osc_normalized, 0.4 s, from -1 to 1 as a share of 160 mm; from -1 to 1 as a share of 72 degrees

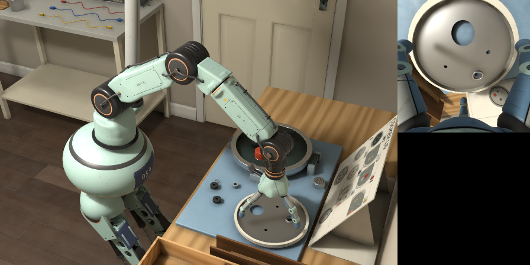R 572 -104 906, 0 0 -100, 80 60 0, 142, tips 0 -97 136, 85 49 137, -84 49 136. Base. Camera 844 -1206 2045, -34 73 -60, 92 40 -3

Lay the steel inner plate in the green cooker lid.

[-0.002, 0.000, -0.164, 0.000, 0.000, 0.000, -1.00, 0.000, -0.053, -0.028, 0.058, 0.033, -0.032, -0.066, 0.036, -0.033, 0.000, 0.000, 0.000]
